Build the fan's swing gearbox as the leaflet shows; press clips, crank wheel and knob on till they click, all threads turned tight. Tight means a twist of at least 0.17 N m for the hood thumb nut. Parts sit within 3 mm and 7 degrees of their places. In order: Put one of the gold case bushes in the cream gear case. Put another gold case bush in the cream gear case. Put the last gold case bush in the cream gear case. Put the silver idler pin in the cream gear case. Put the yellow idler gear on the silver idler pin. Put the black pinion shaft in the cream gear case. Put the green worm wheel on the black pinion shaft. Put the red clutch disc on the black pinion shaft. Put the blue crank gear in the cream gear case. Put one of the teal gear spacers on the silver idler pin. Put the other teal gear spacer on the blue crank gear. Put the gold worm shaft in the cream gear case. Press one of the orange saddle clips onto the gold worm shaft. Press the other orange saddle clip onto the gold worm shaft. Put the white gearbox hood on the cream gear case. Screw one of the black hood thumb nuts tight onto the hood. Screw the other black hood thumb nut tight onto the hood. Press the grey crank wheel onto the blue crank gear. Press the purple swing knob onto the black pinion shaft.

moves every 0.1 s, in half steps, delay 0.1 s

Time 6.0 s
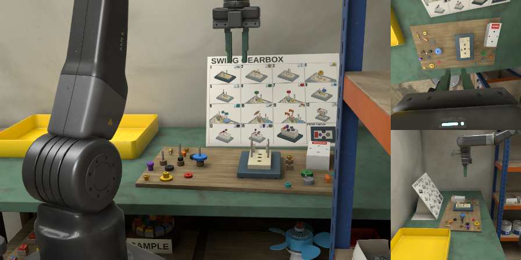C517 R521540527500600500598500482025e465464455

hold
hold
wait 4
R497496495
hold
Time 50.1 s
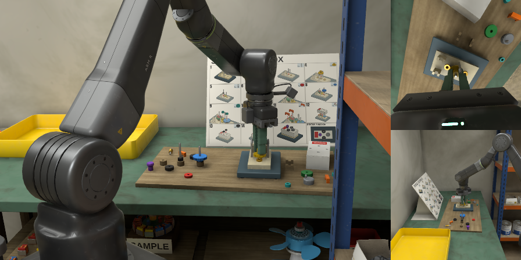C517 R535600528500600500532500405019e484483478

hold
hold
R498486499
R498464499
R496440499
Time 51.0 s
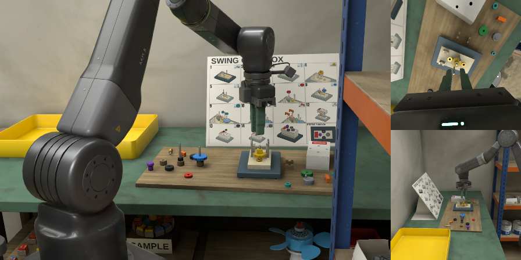C517 R531583529500600500528500404019e476475471

R412500515500520500500
R403516516500522500500
R401518516500522500500
R401518516500522500500
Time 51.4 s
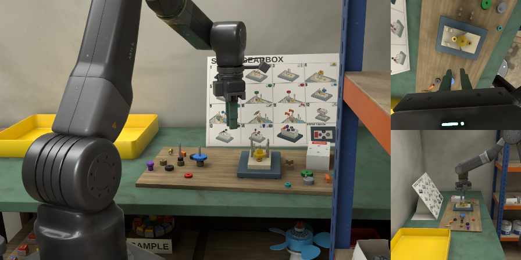C517 R512584533501600500513500401019e466472471

R404518514502522501500
R408518514501522502500
R419514513499518502500
R433512509500516500500
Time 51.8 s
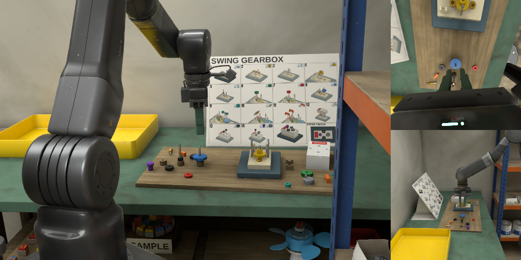C517 R491588536500600500497500400019e458471472

R448510507502512501500
R465508504502508501500
R483510501
R492508498
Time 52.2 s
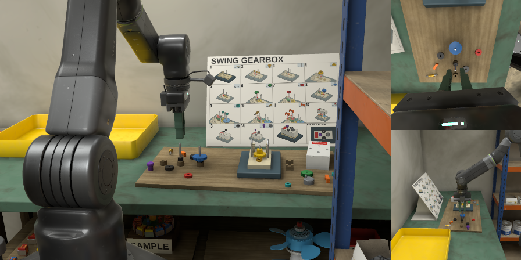C517 R481590538501600500489500401019e454472473

hold
R501498498
hold
hold
hold
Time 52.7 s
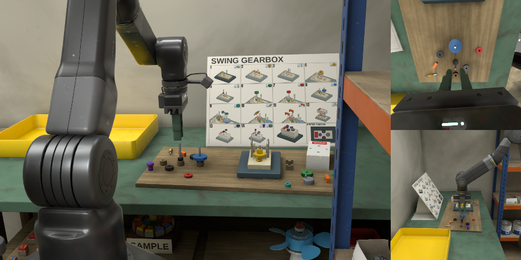C517 R481591538500600500489500401019e454472473

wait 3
R502516499499502502500
R504534499
R502536499
R501524498
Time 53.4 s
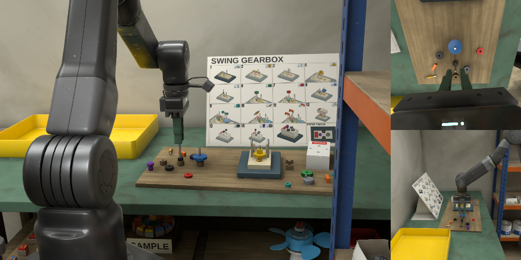C517 R482596538499600500488500401019e455474477

R499512498
hold
hold
R501498496500500500481
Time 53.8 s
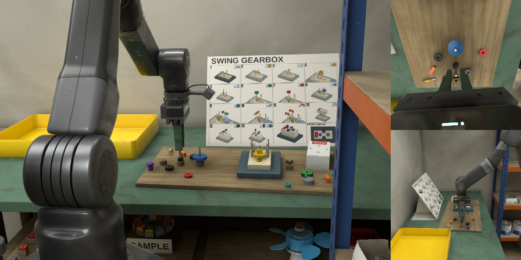C517 R481599538500600500488500401019e455475478

hold
hold
hold
hold
hold
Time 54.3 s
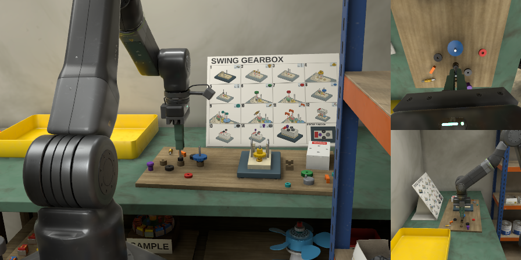C517 R482599538500600500488500401004e455475478

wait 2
R499472498
R502446499
R516426496
R535422496
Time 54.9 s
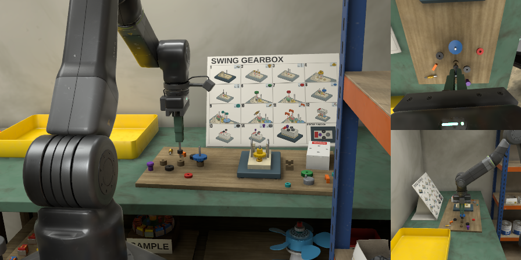C517 R483589538500600500488500401004e455471473

R562442494498502499500
R586468491
R601490491498502499500
R605500492498504499500
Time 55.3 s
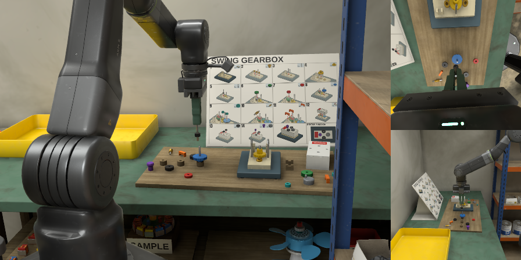C517 R500581537500600499487499401004e462471470

R605504491496504499500
R605504491
R601502491498502499500
R595504491498504499500
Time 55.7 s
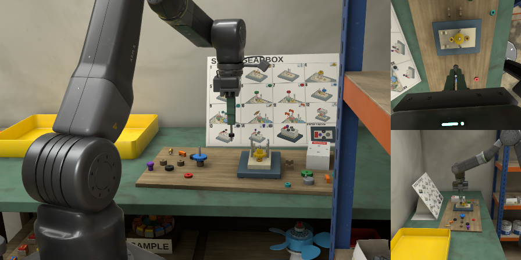C517 R522582535499600497485497401004e473476474

R580510493
R561516494
R533520495
R511522497500500500500
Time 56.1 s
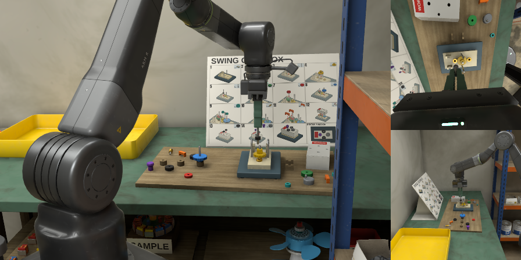C517 R536585534499600496484496401004e481481477

R501514498
hold
R498500499
hold
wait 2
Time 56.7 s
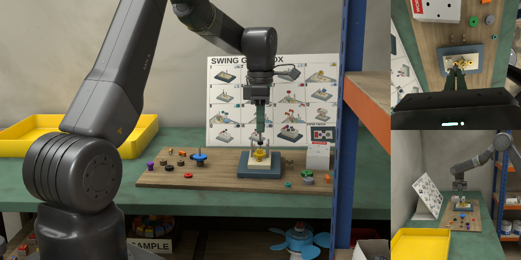C517 R536588534499600496484496401004e482482478

R499498498
hold
R497498497
hold
R498498499
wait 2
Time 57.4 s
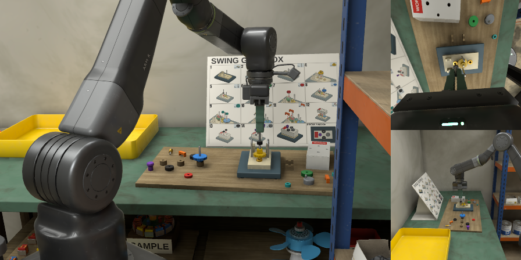C517 R536588535499600496484496401004e482482478

R500510500
R502520501
R502524501
R501520498501502498500
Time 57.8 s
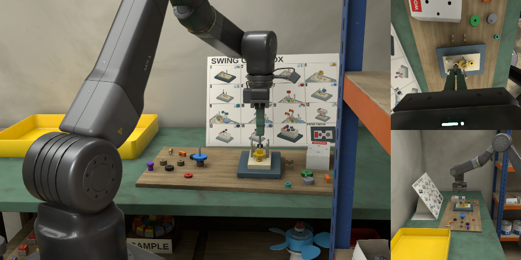C517 R536591535499600496484496401004e483484480

R499514498505502497500
R497508495509500499500
hold
hold
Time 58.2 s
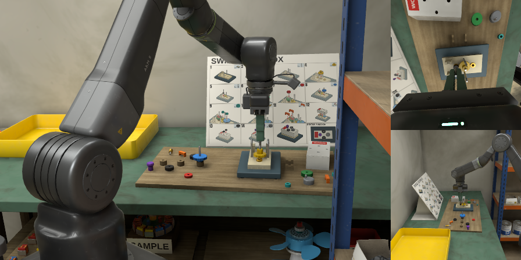C517 R536593534500600500483500401004e483483479

hold
hold
R499500498
R498500499
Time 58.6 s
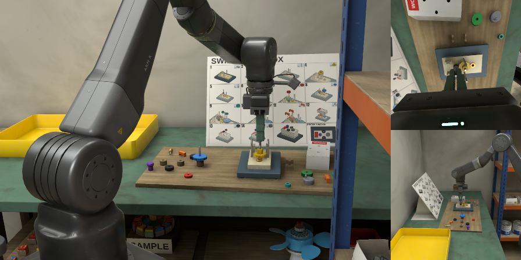C517 R536593534500600500483500401004e483483479

hold
R500502500
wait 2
R501502498501500498510
R501502498501500498509
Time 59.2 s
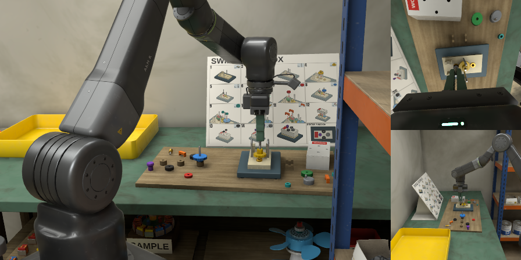C517 R536593534500600499483499401004e483483479

hold
hold
hold
R498496499
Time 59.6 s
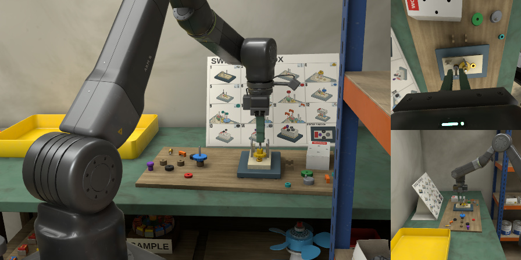C517 R536594534500600499483500401013e483483479

R499484498
R501460496500498500500
R507450490500490500500
R518460482500480500500
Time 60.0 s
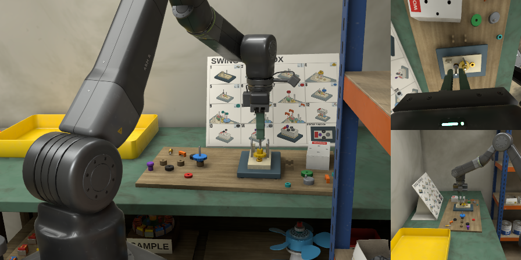C517 R536589534501600500485500401013e482481476

R527482475500472500500
R532506470499466502500
R535524467499464502500
R537530467500464500500
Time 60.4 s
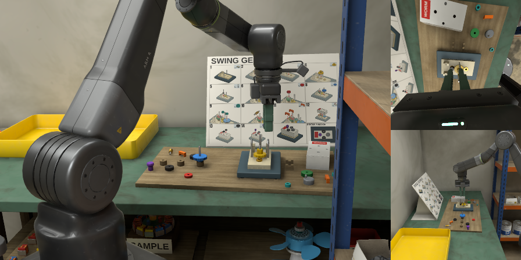C517 R543587529500600499507499400013e485481474

R535528467500464500525
R533528466500462500500
R535530469501462498500
R535530467501464498500
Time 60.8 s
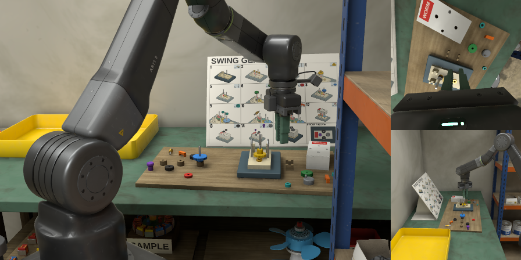C517 R550594522500600500534500406015e491484474

R535528469500464500500
R535528467500464500500
R532526470500466500500
R527522475500470500500
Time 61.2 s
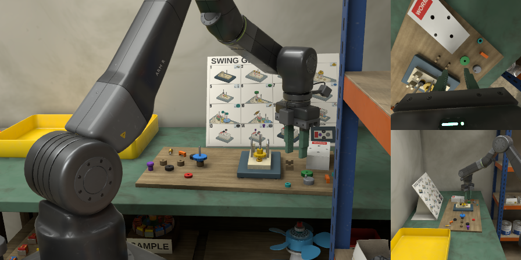C517 R558600515500600500558500418038e497487473

R518518482500478500500
R510516488500488500500
R504510495
hold
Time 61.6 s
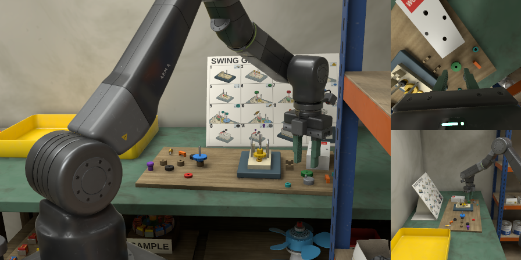C517 R562604512499600500569500427038e500489473

R498500499501500498500
hold
hold
R498512499
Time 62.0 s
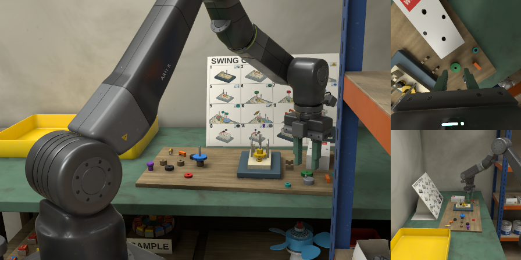C517 R562605512500600500569500427038e500489473

R498526499
R498528499
R498520499
hold
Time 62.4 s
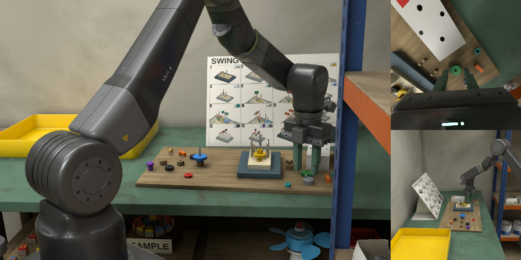C517 R562610512500600500569500427038e502491475

hold
R498498499500500500462
hold
hold
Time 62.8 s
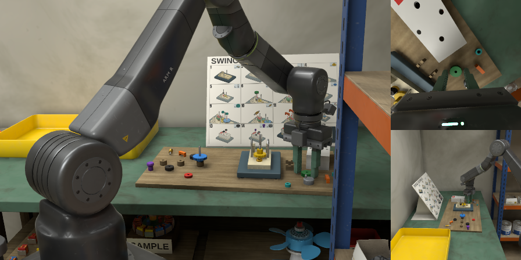C517 R562610512500600500569500427034e502492475

hold
hold
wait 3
R498472499500498500500
R493444504500496500500
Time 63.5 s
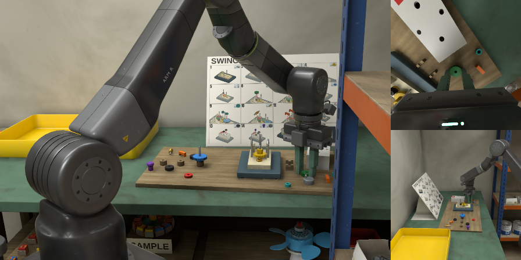C517 R562610512500600500569500427026e501491474

R478426516500486500500
R462424528500476500500
R451436537500468500500
R445452542500462500500
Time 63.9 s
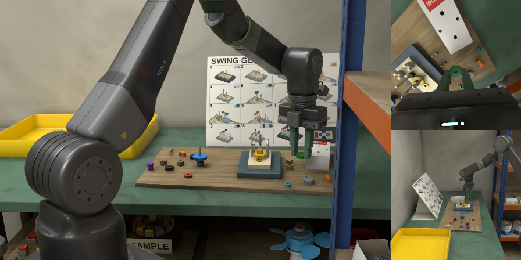C517 R557595517500600500578500437026e493483472

R445462544500460500500
R445464544500462500500
R445464542500462500500
R448466540502464501500
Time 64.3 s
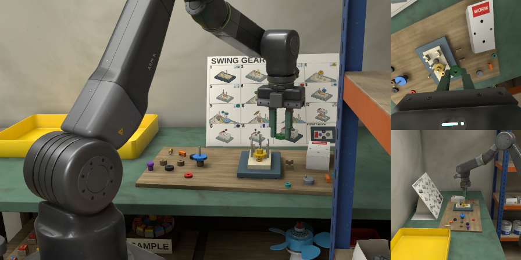C517 R545587526501600500592499462026e484480473

R454476534501470502500
R465490525499476502500
R479508514500486500500
R493518504
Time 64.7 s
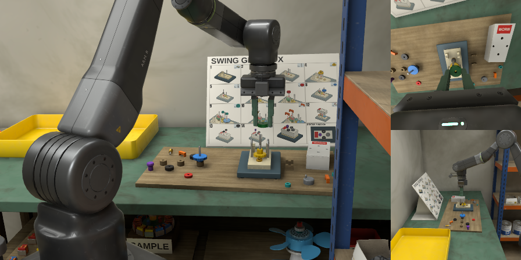C517 R536583533500600500598500482026e480479475

R498516499
R498506499500500500500
hold
hold
